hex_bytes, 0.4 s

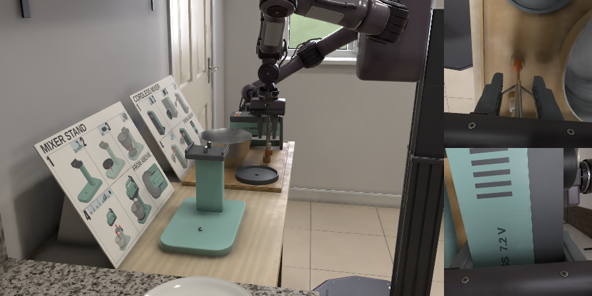R 119 428 1610, 3 0 -100, -3 -100 0, 70. L 149 422 1447, 0 100 0, -98 0 19, 35. Base. Camera 530, 0 31 95, 100 0 0

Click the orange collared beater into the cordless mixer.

8008008008008008007397F87FF7747F4804803FFF800800800
